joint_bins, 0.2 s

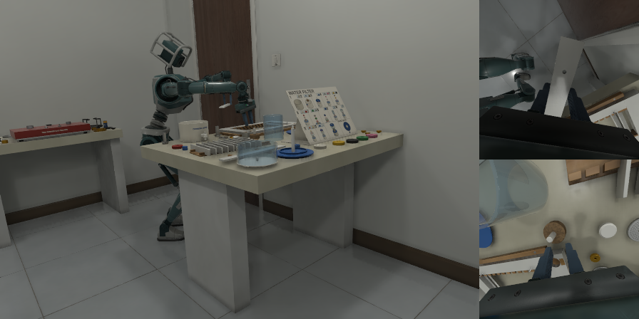R joints 92 67 -93 76 -83 78 -114, 525 -449 833, 17 13 -98, -82 -53 -22, 26. L joints 101 52 -88 116 101 -96 -34, 400 201 912, 1 0 -100, 99 -14 1, 35. Torso joints 265. Base. Camera 447 -2347 1055, 1 97 -22, 100 -2 -6

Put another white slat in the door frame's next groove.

129 131 128 107 124 143 109 60 128 128 128 128 128 128 128 0 128 128 128 128
